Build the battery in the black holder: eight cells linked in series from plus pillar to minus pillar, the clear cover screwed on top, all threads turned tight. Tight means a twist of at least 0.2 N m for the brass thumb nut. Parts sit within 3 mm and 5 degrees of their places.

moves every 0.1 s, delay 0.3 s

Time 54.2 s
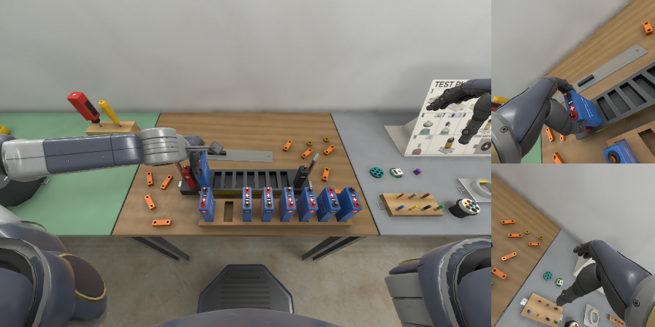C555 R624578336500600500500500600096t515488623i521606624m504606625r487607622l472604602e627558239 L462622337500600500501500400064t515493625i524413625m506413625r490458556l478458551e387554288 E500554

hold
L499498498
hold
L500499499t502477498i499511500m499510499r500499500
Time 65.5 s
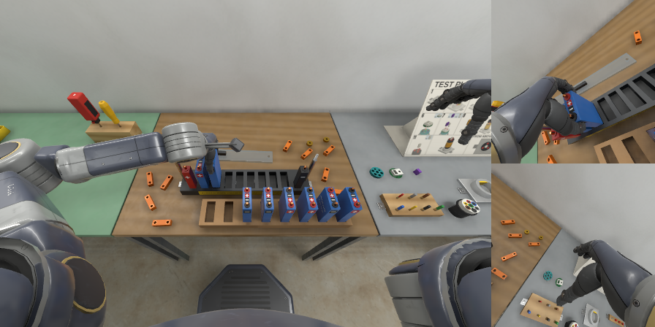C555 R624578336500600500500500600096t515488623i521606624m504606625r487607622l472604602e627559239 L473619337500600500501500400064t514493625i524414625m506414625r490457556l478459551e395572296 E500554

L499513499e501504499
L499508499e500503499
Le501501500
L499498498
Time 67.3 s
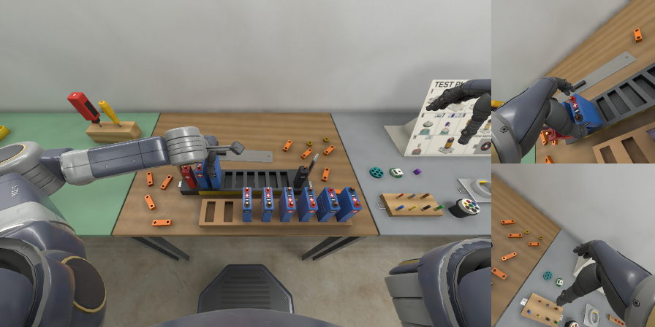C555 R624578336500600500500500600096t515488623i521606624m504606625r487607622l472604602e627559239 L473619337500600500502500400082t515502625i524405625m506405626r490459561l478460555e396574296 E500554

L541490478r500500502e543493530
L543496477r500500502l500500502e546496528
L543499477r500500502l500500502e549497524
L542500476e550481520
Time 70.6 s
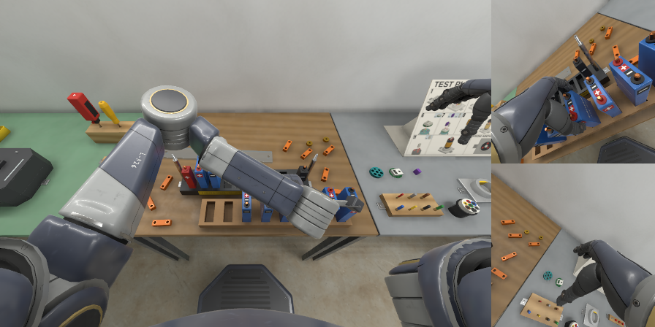C555 R623578336500600500500500600096t515488623i521606624m504606625r487607622l472604602e626559239 L531628307500600500501500400065t515493625i524414625m506414625r490460563l479461557e464559316 E500554

L499487499
L499474501r500499497l500500498
L497469511
L494470523e483481502
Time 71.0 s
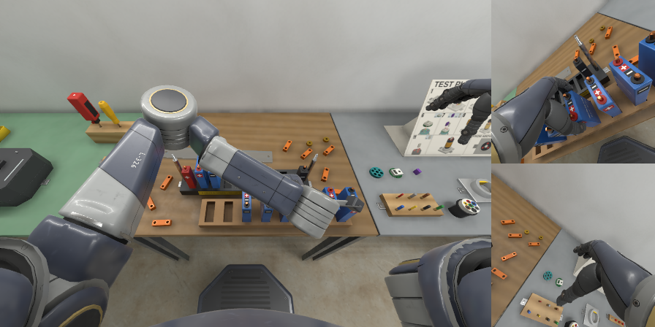C555 R623578336500600500500500600096t515488623i521606624m504606625r487607622l472604602e626558239 L531627307500600500501500400064t515494625i524414625m506414625r490460560l479461554e464559316 E500554

L490481537t501471496r500499499l500499499e475485503
L485492544e471494503
L473498540e461499503
L462499531r499499499l500499499e457496500
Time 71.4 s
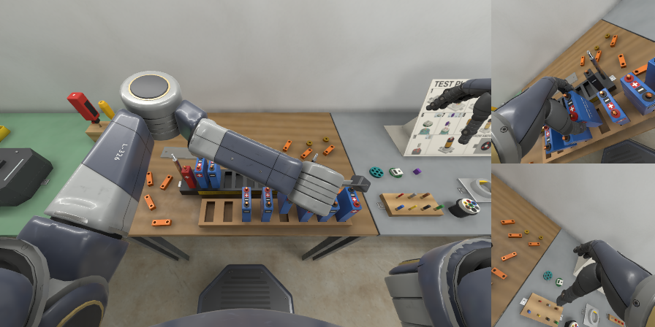C555 R623578336500600500500500600096t515488623i521606624m504606625r487607622l472604602e626558239 L529615314500600500501500400064t515494625i524415625m506414625r490459557l479460553e460553317 E500554

L454498520e450496497
L450497512e448497493
L449498508e449495488
L449499508e449494484
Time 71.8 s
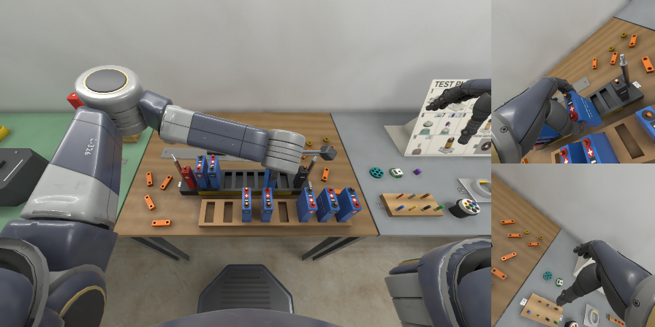C555 R623578336500600500500500600096t515488623i521606624m504606625r487607622l472604602e626558239 L519615329500600500501500400064t515494625i524414625m506414625r490458557l478459552e443551317 E500554

L451499508e449494480
L455499508e456498479
L467504505e471502484
L482508502e483502491
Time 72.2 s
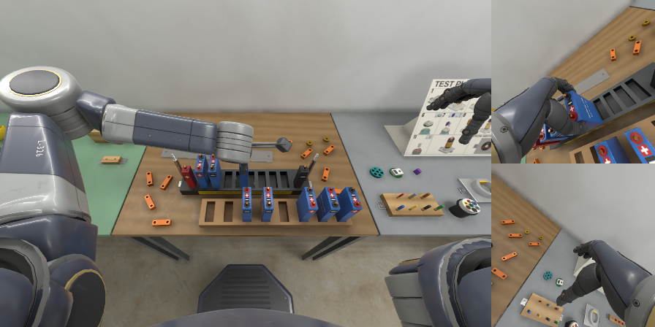C555 R623578335500600500500500600096t515488623i521606624m504606625r487607622l472604602e627559239 L495615335500600500501500400064t515493625i524414625m506414625r490458556l478459551e420549313 E500554

L493506499
hold
hold
L499498499
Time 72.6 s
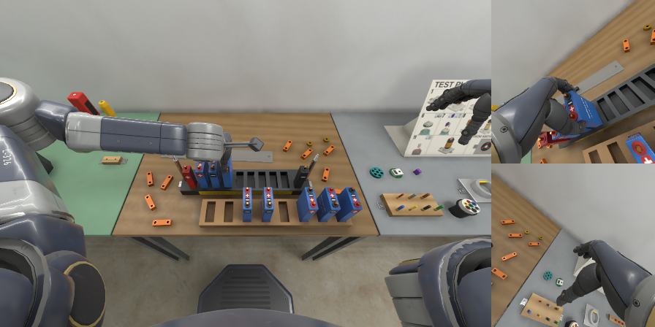C555 R624578336500600500500500600096t515488623i521606624m504606625r487607622l472604602e627559239 L483618337500600500501500400064t515493625i524414625m506414625r490458556l478459551e407549306 E500554

hold
L499498500
L499498501
L499501500
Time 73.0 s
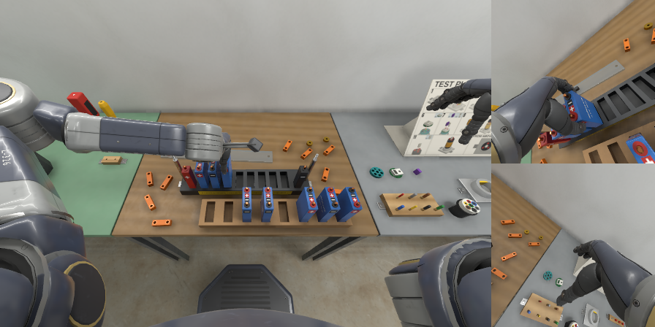C555 R623578336500600500500500600096t515488623i521606624m504606625r487607622l472604602e627558239 L483618337500600500501500400064t515493625i524414625m506414625r490458556l478459551e406549305 E500554

L499504499
L499508498
L499512498
L499514499
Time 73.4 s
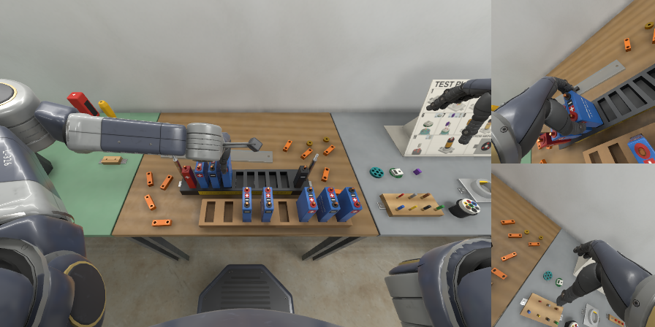C555 R623578336500600500500500600096t515488623i521606624m504606625r487607622l472604602e627558239 L483619337500600500501500400064t515493625i524414625m506414625r490458556l478459551e406549305 E500554

L500513499
L499507499
Le501498500
hold
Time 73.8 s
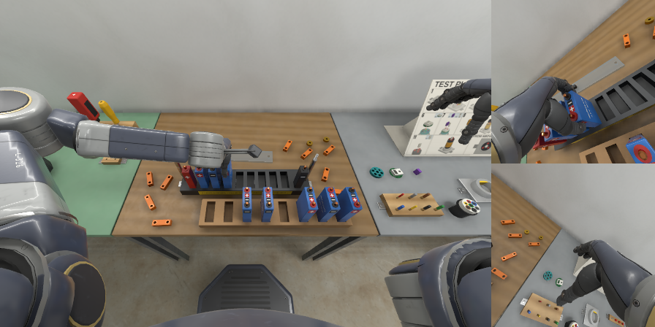C555 R624578336500600500500500600096t515488623i521606624m504606625r487607622l472604602e627558239 L483625337500600500501500400064t515494625i524414625m506414625r490458556l478459551e407553306 E500554

hold
L499499499t501478498i499511499m499511498r500499500
Lt500493500i500504500m500504500
Lt500501500i500499500m500499500r500501500
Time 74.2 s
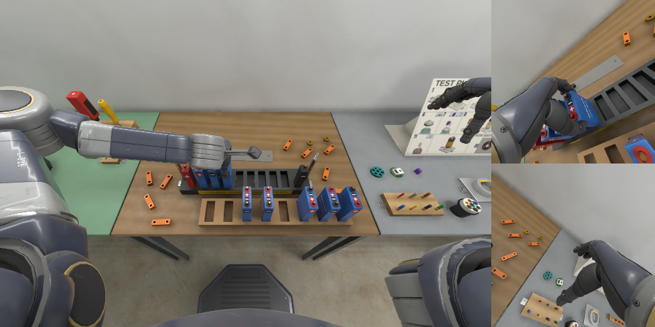C555 R623577336500600500500500600096t515488623i521606624m504606625r487607622l472604602e627558239 L483626337500600500501500400064t515494625i524414625m506414625r490458556l478459551e407553306 E500554

Lt500502500i500498500m500498500r500501500
Lt500503500i500497500m500497500
L499497499t500504500i500496500m500496500
L499487499t500506500i500493500m500493500r500500503l500500503
L499475498t500504500r500501504l500501503
L501464495r500501507l501503504e499479496
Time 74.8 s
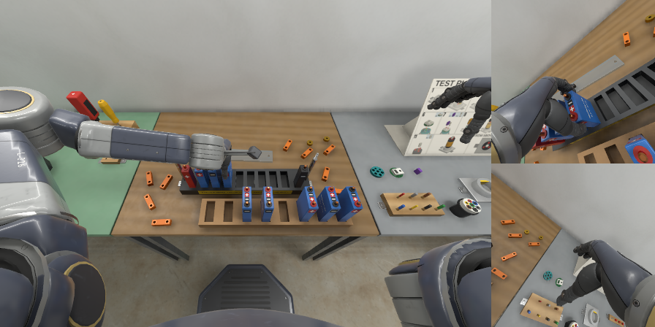C555 R623577336500600500500500600096t515488623i521606624m504606625r487607622l472604602e627558239 L483625337500600500501500400071t515497624i524411625m506411626r490458556l478459551e407553307 E500554

L504458490l501502504e503476497
L512467477r500500504l500500503e512481503
L520482463r500500502l500499503e522488510
L523494456r500500502l501500502e531494515
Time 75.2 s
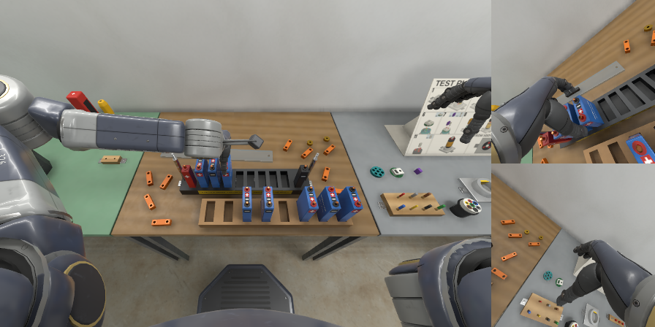C555 R624577336500600500500500600096t515488623i521606624m504606625r487607622l472604602e627558239 L484613336500600500501500400082t515502624i524405625m506405626r490460562l478461555e406547305 E500554

L524501455l501500501e538499518
L523505456r500500501l501500501e542502518
L521509460l500500501e545504515
L513516474
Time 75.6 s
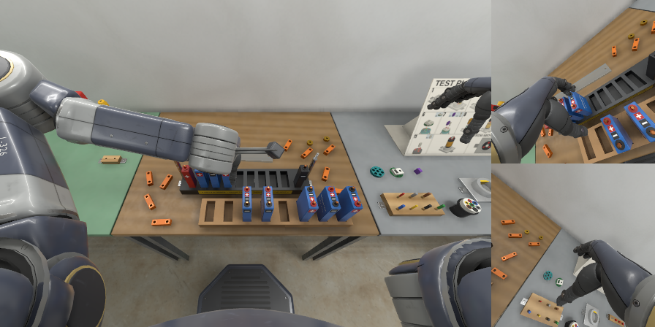C555 R624577336500600500500500600096t515488623i521606624m504606625r487607622l472604602e627558239 L492606321500600500501500400082t515502624i524405625m506405626r490460565l479461559e415542309 E500554

L505520488
L500513496
hold
L499500499500501500500
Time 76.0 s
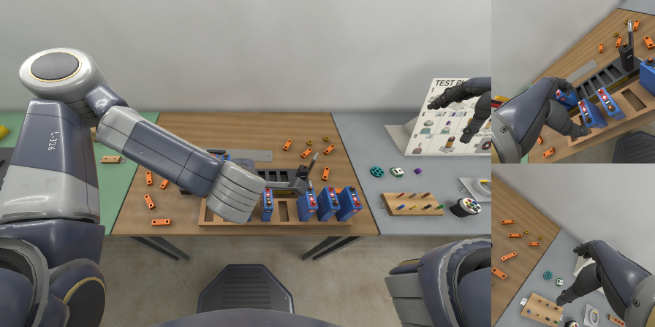C555 R623577336500600500500500600096t515488623i521606624m504606625r487607622l472604602e626558240 L500612307500600500501500400082t515502624i524405625m506405626r490460566l479461560e432543315 E500554

hold
L499501499
L499508499
L499516499
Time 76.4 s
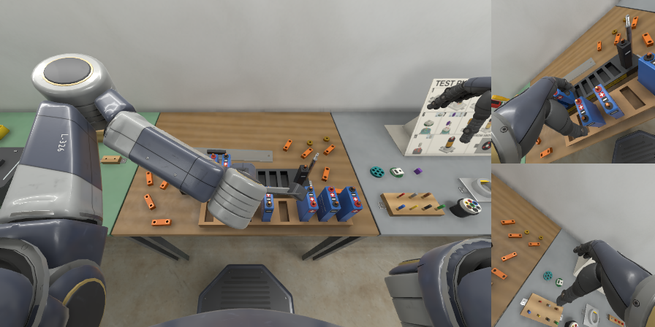C555 R623577336500600500500500600096t515488623i521606624m504606625r487607622l472604602e627558239 L500614307500600500500500400082t515502624i524405625m506405626r490460566l479461560e434546316 E500554

L499520499
L499521499e505509502
L499518499
L499513499t500496500i499504500m500504500
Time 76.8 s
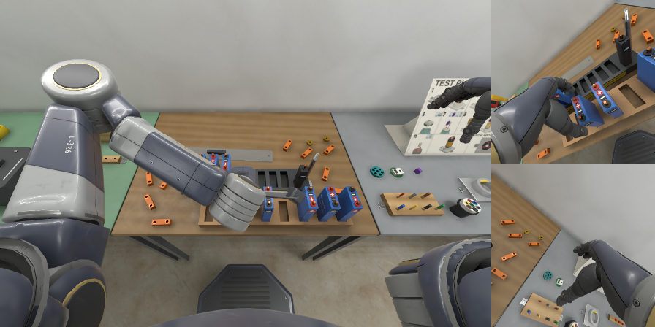C555 R623577336500600500500500600096t515488623i521606624m504606625r487607622l472604602e627558239 L500619307500600500500500400082t515502624i524405625m506405626r490460566l479461560e434548316 E500554

L499508499t500488500i499512500m500512500
Li500512500
Lt500489500i500510500m500510500
Lt500495500i500502500m500501499l500500499
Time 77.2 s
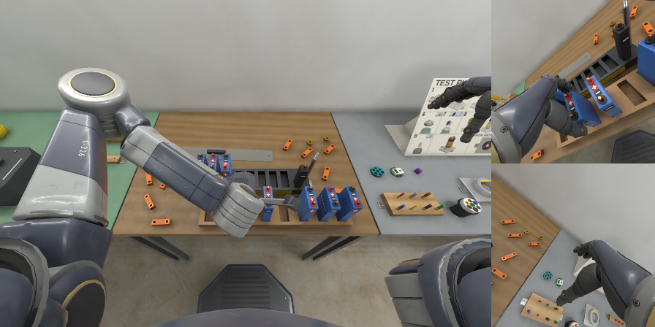C555 R623577336500600500500500600096t515488623i521606624m504606625r487607622l472604602e627558239 L500626307500600500500500400078t515500625i524407625m506407626r490460566l479461560e436552317 E500554

Lt501484500i499506500m500506499r500500497l500500497
L499500498t502474498i499511500m500511498l501500497
Lt502473498i499513500m500512498r500500497
Lt502472496i499516499m499515497r500500497l501499498
Ll501499498
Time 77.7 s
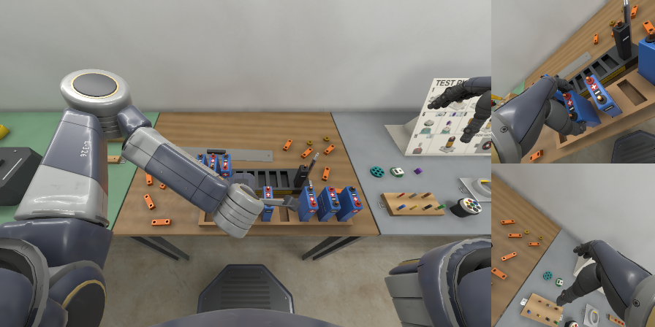C555 R623577336500600500500500600096t515488623i521606624m504606625r487607622l472604602e627558239 L500626307500600500500500400066t515494625i524413625m506413625r490460565l478461559e436552317 E500554

Lr500500497l500500498
L499497499r500500497l500500498
L499486499
L499474501r500499497l500499498
L497470511e485479495
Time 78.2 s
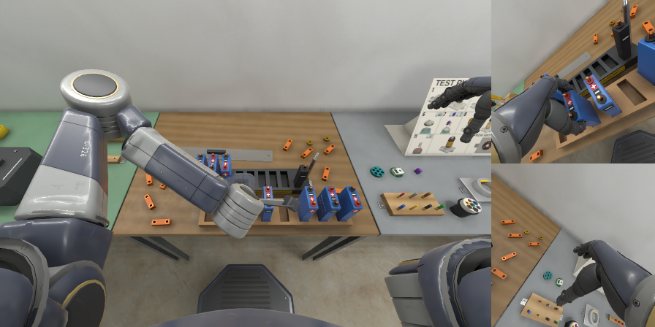C555 R623577336500600500500500600096t515488623i521606624m504606625r487607622l472604602e627558239 L500626307500600500500500400064t515493625i524413625m506413625r490460561l479460555e436552317 E500554

L494471524
L491481537t501472496m500514498r500499499l500499498
L488493546e470496489
L488498549e474497490
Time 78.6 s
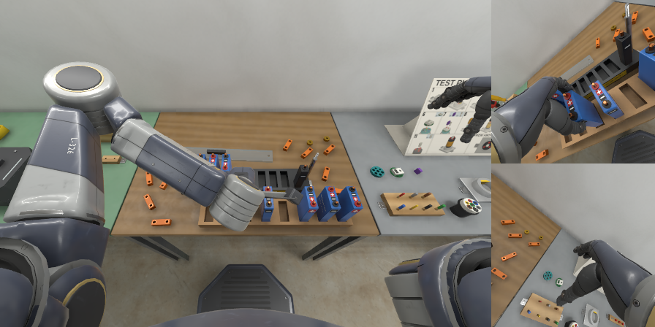C555 R623577336500600500500500600096t515488623i521606624m504606625r487607622l472604602e627558239 L500619309500600500500500400064t515493625i524414625m506413625r490459557l478459552e432547316 E500554

L489499545r499499499e481501493
L492504530e489505497
L495509516e496506499
L498507505e500504500
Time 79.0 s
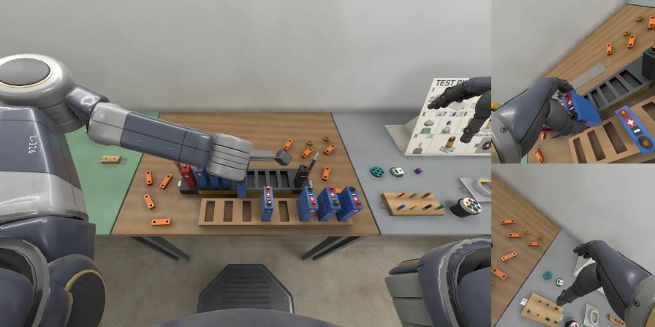C555 R623577336500600500500500600096t515488623i521606624m504606625r487607622l472604602e627558239 L496614327500600499500499400064t515493625i524413625m506413625r490458557l478458551e420544312 E500554

hold
hold
hold
L499501499
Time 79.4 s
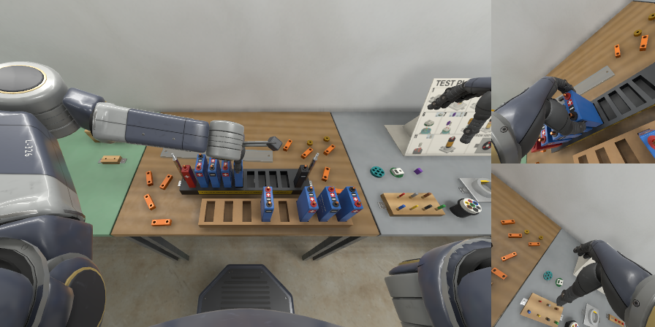C555 R624577335500600500500500600096t515488623i521606624m504606625r487607622l472604602e627558239 L493617337500600500500500400064t515493625i524413625m506413625r490458556l478458551e417546311 E500554

L498505499500500499500
L499509499
L499511499
L499513499
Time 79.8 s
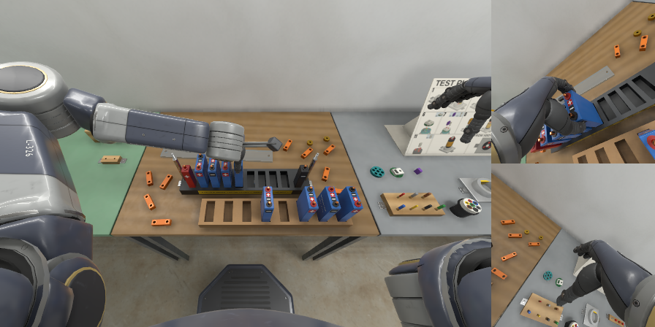C555 R623577336500600500500500600096t515488623i521606624m504606625r487607622l472604602e627558239 L493618337500600500500500400064t515493625i524413625m506413625r490458556l478458551e417546311 E500554

L499512499
L499507498e502503501
Le501499500
L499498499
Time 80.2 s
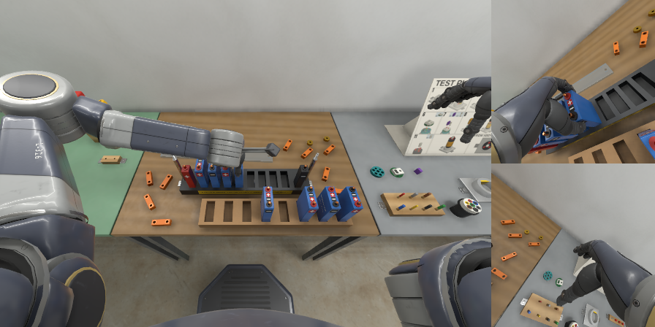C555 R623577336500600500500500600096t515488623i521606624m504606625r487607622l472604602e627558239 L493624337501600500500500400064t515493625i524413625m506413625r490458556l478458551e417550311 E500554

hold
L499500499t501479498i499511499m500511498
L499499499t500493500i500504500m500504500
Lt500501500i500499500m500499500
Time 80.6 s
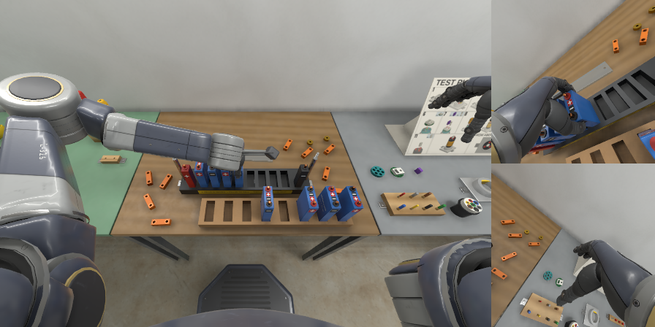C555 R623577335500600500500500600096t515488623i521606624m504606625r487607622l472604602e627558239 L493625337501600500500500400064t515493625i524414625m506413625r490458556l478458551e417551312 E500554

Lt500502500i500498500m500498500
Lt500502500i500496500m500496500
Lt500503500i500496500m500496500
L499497499t500507500i500494500m500494500r500500503l500501504
L499486499t500506500m500495500r500501504l500501503
L499473498t500503500i500497500r500502507l501502506e498483497
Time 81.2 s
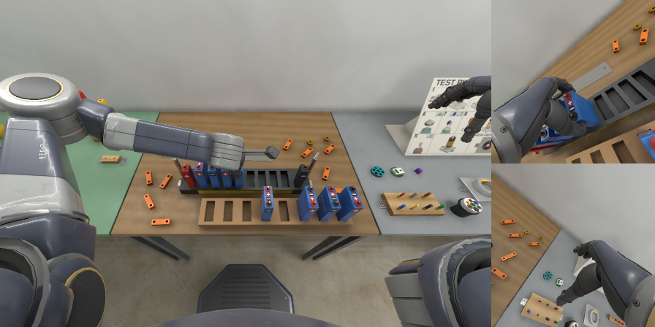C555 R623576336500600500500500600096t515488623i521606624m504606625r487607622l472604602e627558239 L493625337501600500500500400070t515496624i524411625m506411625r490458556l478458551e417551312 E500554

L502460497r500500504l501501502e500476496
L508455494r500500504l500500502e505475497
L523464485l500500502e521482504
L537478478r500500502e539490511
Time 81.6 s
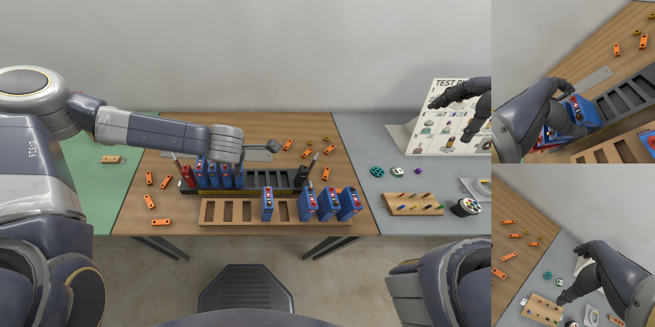C555 R623577336500600500500500600096t515488623i521606624m504606625r487607622l472604602e627558239 L493620337501600500500500400082t515502624i524405625m507405625r490459560l478460554e417547311 E500554

L544490474r500500502e550497513
L546498473l501500502e554501511
L546502472r500501501e555505508
L545504472500500500500e557505503
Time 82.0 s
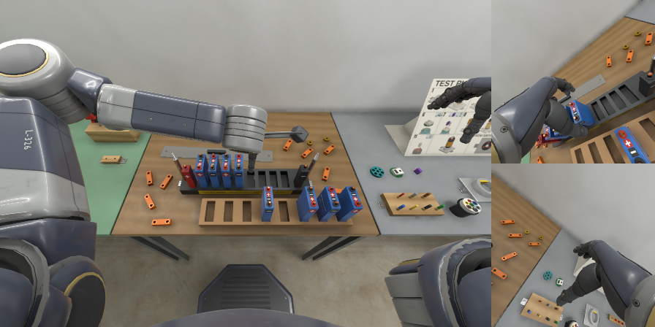C555 R624577336500600500500500600096t515488623i521606624m504606625r487607622l472604602e627558239 L506604330501600500500500400082t515502624i524405625m507405625r490459564l478460558e426539313 E500554

L545505472e556506499
L545505473500500500500e554509495
L544507473e553508490
L541509475
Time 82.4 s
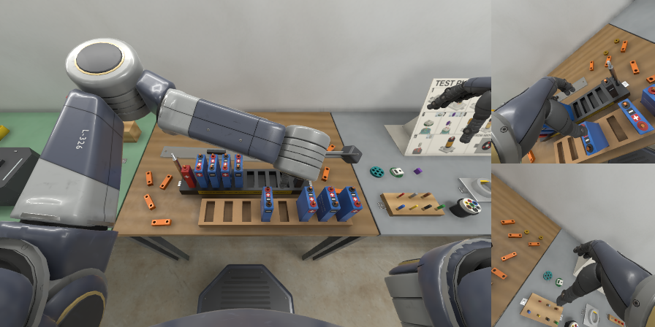C555 R623577336500600500500500600096t515488623i521606624m504606625r487607622l472604602e627558239 L526605319500600500500500400082t515502624i524405625m507405625r490460566l479460559e449541316 E500554

L527515482
L512520491
L502513497
L499504499
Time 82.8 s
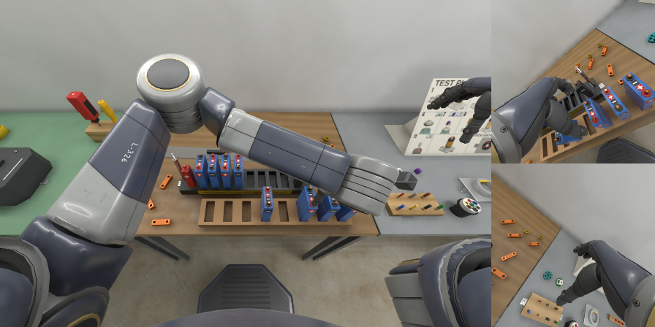C555 R623577336500600500500500600096t515488623i521606624m504606625r487607622l472604602e626558239 L543608309500600500500500400082t515502624i524405625m507405625r490460566l479460559e472544312 E500554

hold
hold
L499507499
L499516500
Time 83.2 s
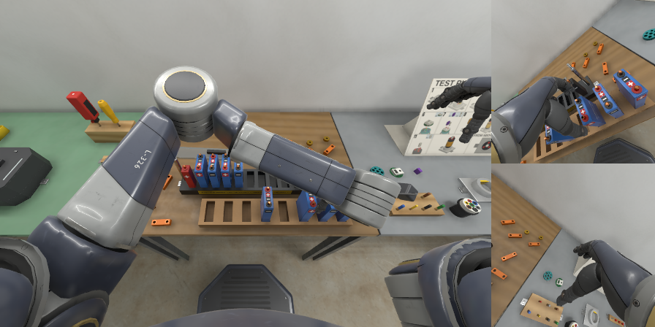C555 R623577336500600500500500600096t515488623i521606624m504606625r487607622l472604602e626558239 L546614307500600500500500400082t515502624i524405625m507405625r490460566l479460559e476548311 E500554

L498521500e503510500
L498521500e504508499
L499518499
L499513499t500496500i500504500m500504500
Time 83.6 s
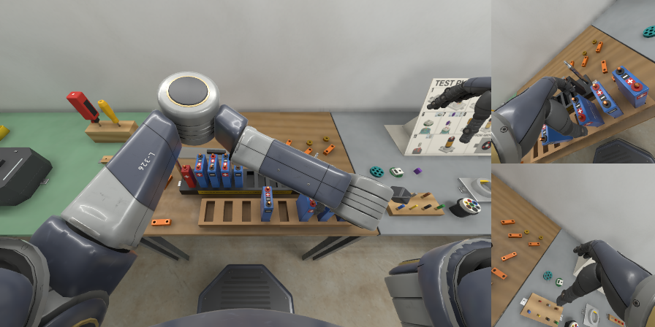C555 R623577336500600500500500600096t515488623i521606624m504606625r487607622l472604602e626558239 L546618307500600500500500400082t515502624i524405625m507405625r490460566l479460559e476550311 E500554

L499507499t500488500i500512500m500512500
L499503499i500512500
Lt500489500i500510500m500510500
Lt500495500i500501500m500501499
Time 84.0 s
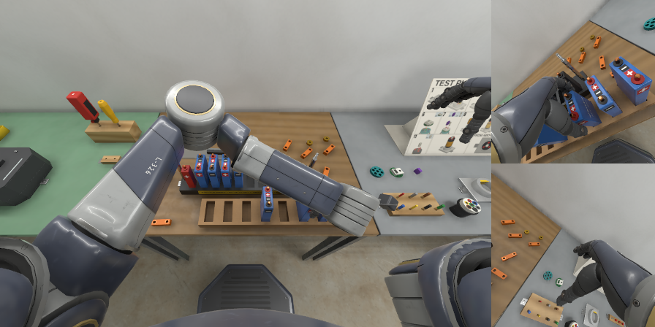C555 R623577336500600500500500600096t515488623i521606624m504606625r487607622l472604602e626558239 L546626307500600500500500400078t515500625i524407625m507407625r490460566l479460559e477554311 E500554

Lt501484500i499506500m500505499r500500497l500500498
Lt502473498i499511500m499511498
Li499513499r500500497l501500497
Lt502472496i499516499m499515498r500500497
Ll501499498
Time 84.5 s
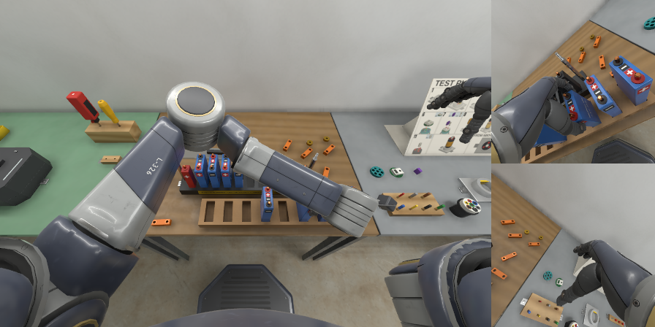C555 R623577336500600500500500600096t515488623i521606624m504606625r487607622l472604602e626558239 L546627307500600500500500400066t515493625i524413625m507413625r490460564l478460558e478554311 E500554

Lr500500497l500500498
L499497499501500500500m500514498l500500498
L499487499r500499497l500500498
L498474501
L490468507t501472496r500499498l500499498e486481504
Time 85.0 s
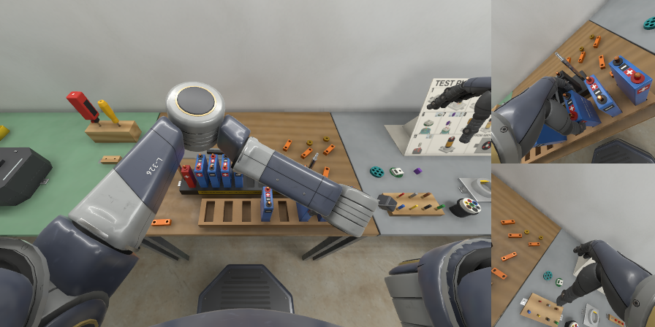C555 R623577336500600500500500600096t515488623i521606624m504606625r487607622l472604602e626558239 L546627307500600500500500400064t515493625i524413625m506413625r490460560l479460555e478554311 E500554

L479470513e476481507
L469481523r500499498l500499498e465487510
L464493532e459492510
L464498537e457494508
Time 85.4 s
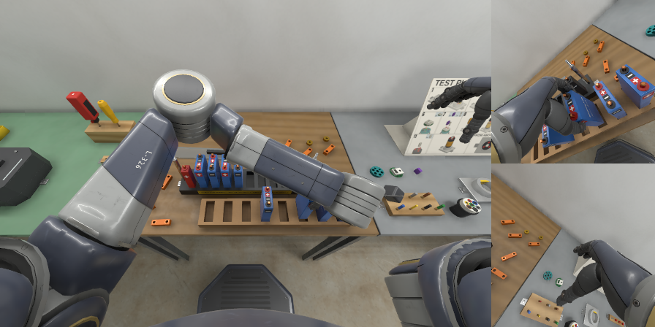C555 R623577336500600500500500600096t515488623i521606624m504606625r487607622l472604602e626558239 L543617309500600500500500400064t515493625i524413625m506413625r490459558l478459553e474550312 E500554

L465498537e458496505
L461498532500500500500e454498503
L456498526r500499499e454495499
L454498520e452495496
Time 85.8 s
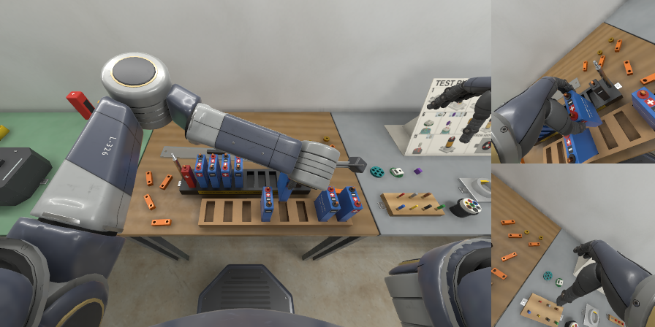C555 R623577336500600500500500600096t515488623i521606624m504606625r487607622l472604602e627558239 L529614323500600500500500400064t515493625i524414625m506413625r490458556l478459551e457545316 E500554

L457499515e458495493
L469504510
L483508505
L493506501
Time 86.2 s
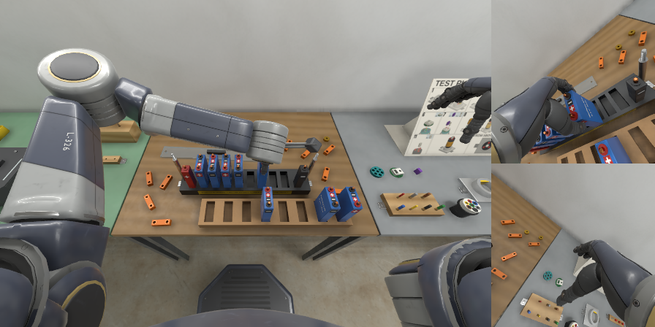C555 R623577335500600500500500600096t515488623i521606624m504606625r487607622l472604602e627558239 L510615334500600500500500400064t515493625i524413625m506413625r490457556l478459551e437544316 E500554

hold
hold
hold
hold
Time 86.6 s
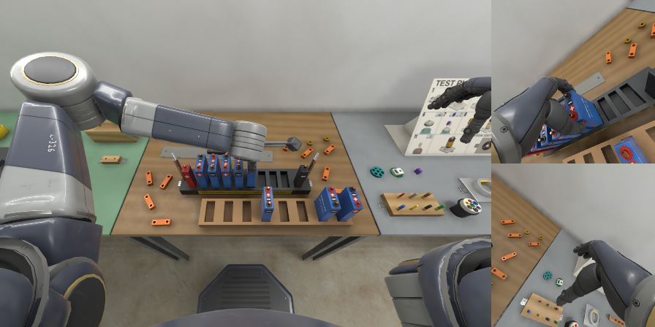C555 R623577335500600500500500600096t515488623i521606624m504606625r487607622l472604602e627558239 L504617337500600500500500400064t515493625i524414625m506413625r490457555l478459551e428544314 E500554

hold
hold
L499498500499499500500
L499500499
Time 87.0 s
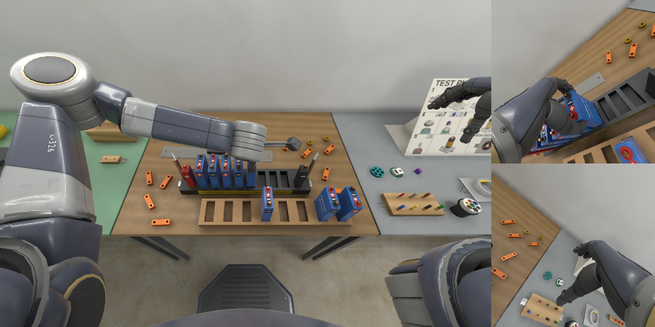C555 R623577335500600500500500600096t515488623i521606624m504606625r487607622l472604602e627558239 L504617337500600500500500400064t515493625i524414625m506413625r490457555l478459551e428544314 E500554

L499504499
L499508499
L499511499
L499514498e503507502
